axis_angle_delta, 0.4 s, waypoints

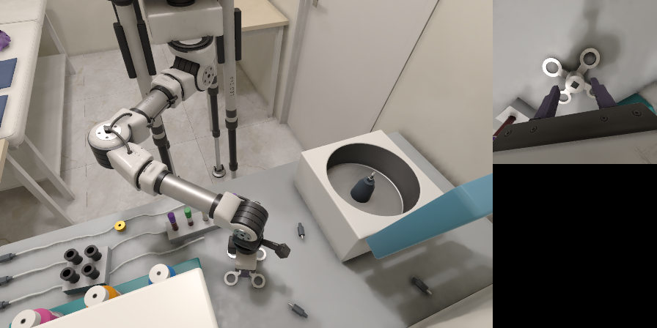R 773 -18 43, 0 0 -100, 90 -43 0, 58. Base. Camera 1017 -130 775, -59 24 -77, 35 94 3

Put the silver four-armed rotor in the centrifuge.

position: 0.0 0.0 -2.0
base: 0.0 0.0 0.0
